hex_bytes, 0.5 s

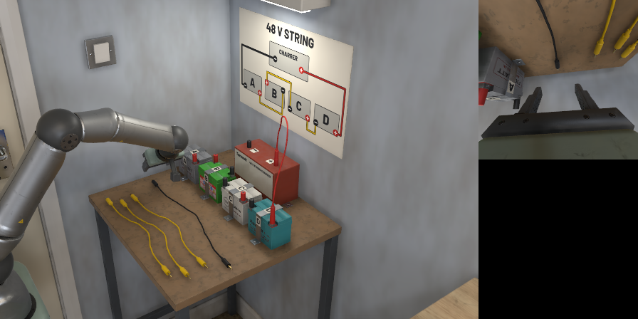R -265 832 1451, -37 71 61, -86 0 -52, 66. Camera 1722, 0 49 87, 100 1 0

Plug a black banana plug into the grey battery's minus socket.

91980BAAD7EE7FF7EDC92
